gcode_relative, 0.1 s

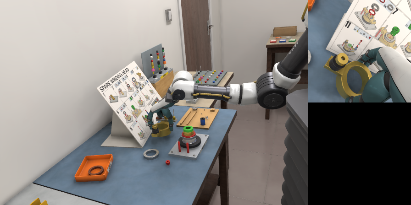R 534 -424 56, 1 0 -100, 96 -29 1, 72, tips 15 4 125, 24 91 126, 6 91 125, -10 43 56, -22 42 51. Base. Camera 344 560 567, 19 -91 -37, -98 -15 -13

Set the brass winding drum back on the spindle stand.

G91 G1 X-6.6 Y3.6 Z16.1 A0.0 B0.0 C0.0 S56.7
